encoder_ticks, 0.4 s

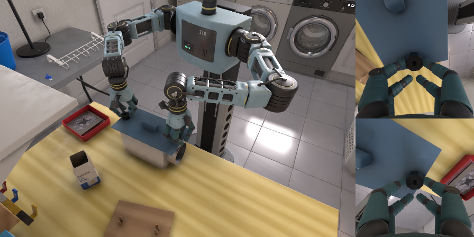R joints 89 9 -85 68 -92 99 -73, 519 -22 151, -6 -6 -100, 66 -75 0, 28, tips 18 -22 131, 19 22 131, -19 11 128, -19 -10 128. L joints 87 54 -84 106 86 -98 51, 467 241 151, 0 8 -100, -100 0 0, 28, tips 19 21 131, 19 -23 131, -19 -12 128, -19 11 128. Torso joints 766. Base. Camera 842 609 756, -50 -51 -69, -71 71 -1
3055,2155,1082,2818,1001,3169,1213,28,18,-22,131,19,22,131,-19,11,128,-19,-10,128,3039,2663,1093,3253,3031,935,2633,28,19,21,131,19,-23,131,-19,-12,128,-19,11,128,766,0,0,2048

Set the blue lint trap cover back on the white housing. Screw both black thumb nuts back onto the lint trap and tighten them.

3046,2154,1095,2817,1014,3164,1545,13,19,-18,130,19,15,129,-19,16,129,-19,-15,129,3032,2662,1102,3252,3013,951,2300,13,18,13,129,20,-8,127,-19,-9,127,-19,8,127,766,0,0,2048
